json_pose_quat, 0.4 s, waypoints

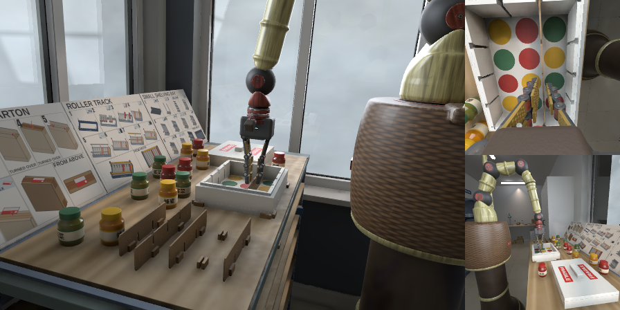R 462 92 83, 0 0 -100, -98 -18 0, 16. Base. Camera 102 972 395, 43 -87 -26, -89 -46 6
{"arm": {"position": [0.462, 0.092, 0.083], "rotation": [0.002, 0.767, -0.642, 0.000], "gripper": 0.016}, "base": [0.000, 0.000, 0.000]}

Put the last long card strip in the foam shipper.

{"arm": {"position": [0.467, 0.133, 0.133], "gripper": 0.022}}
